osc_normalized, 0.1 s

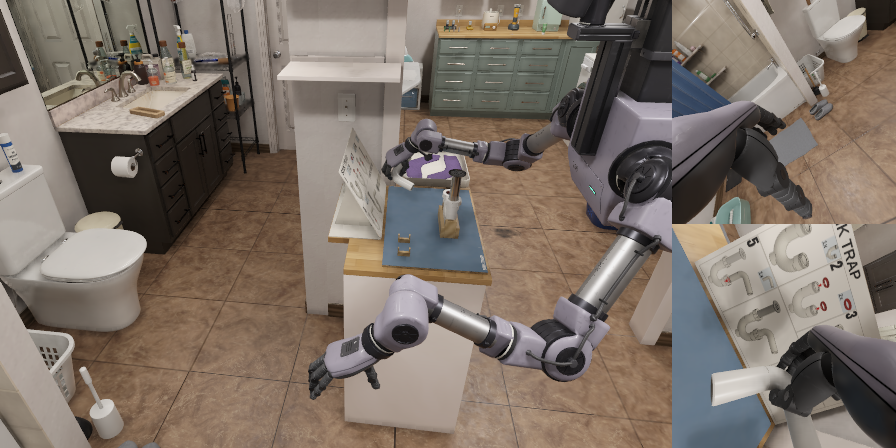R 518 -583 139, 3 -40 -92, 95 30 -10, 24, tips 16 26 124, 22 65 125, 5 65 125, -12 43 56, -28 40 51. L 593 425 179, 0 0 -100, -100 0 0, 96, tips 15 12 123, 26 -105 124, 5 -106 125, -16 -106 122, -40 -102 103. Base. Camera 522 996 919, 12 -83 -54, -99 -14 -2

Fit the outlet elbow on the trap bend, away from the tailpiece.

[-0.020, -0.042, 0.054, -0.081, -0.048, -0.066, 0.80, 0.000, 0.000, 0.000, 0.000, 0.000, 0.000, 0.000, 0.000, 0.000, 0.000, 0.000, 0.000, 0.000, 0.000, 0.000, 0.000, 0.000, 0.000, 0.000, 0.000, 0.000, -1.00, 0.000, 0.000, 0.000, 0.000, 0.000, 0.000, 0.000, 0.000, 0.000, 0.000, 0.000, 0.000, 0.000, 0.000, 0.000, 0.000, 0.000, 0.000]
